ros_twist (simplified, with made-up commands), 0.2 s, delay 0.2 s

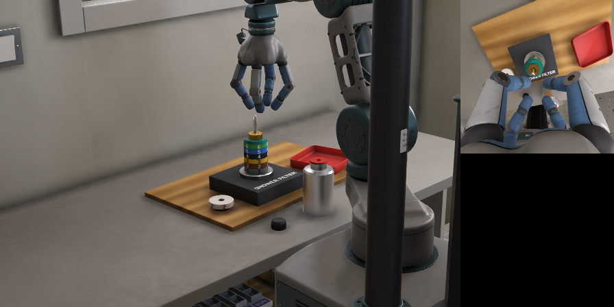R 570 -157 227, -1 0 -100, -84 -55 0, 37, tips 0 -30 156, 28 0 155, 0 26 155, -26 0 155. Base. Camera -704 939 702, 74 -58 -33, -62 -78 -3

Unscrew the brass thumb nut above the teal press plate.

twist: {linear: {x: 0.008, y: 0.001, z: 0.000}, angular: {x: 0.05, y: -0.01, z: -0.06}}
gripper: {position: 0.048}
thumb: {thumb_x: 0.000, thumb_y: 0.000, thumb_z: 0.000}
index: {index_x: 0.000, index_y: 0.000, index_z: 0.000}
middle: {middle_x: 0.000, middle_y: 0.000, middle_z: 0.000}
ring: {ring_x: 0.000, ring_y: 0.000, ring_z: 0.000}
cmd_vel: {linear: {x: 0.000, y: 0.000}, angular: {z: 0.00}}
